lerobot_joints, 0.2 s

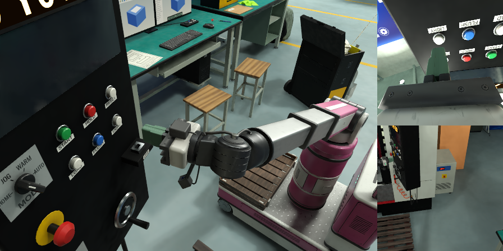R joints -84 113 205 255 -81 -69 66, 216 973 1301, 96 29 0, -29 96 0, 0. Camera -130 1266 1693, 48 -60 -64, -78 -63 0
{"j1.pos": -83.7, "j2.pos": 112.5, "j3.pos": 205.4, "j4.pos": 255.1, "j5.pos": -80.9, "j6.pos": -68.9, "j7.pos": 65.8, "grip.pos": 0}

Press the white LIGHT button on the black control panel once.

{"j1.pos": -83.4, "j2.pos": 112.5, "j3.pos": 206.7, "j4.pos": 256.4, "j5.pos": -80.7, "j6.pos": -68.5, "j7.pos": 65.8, "grip.pos": 0}
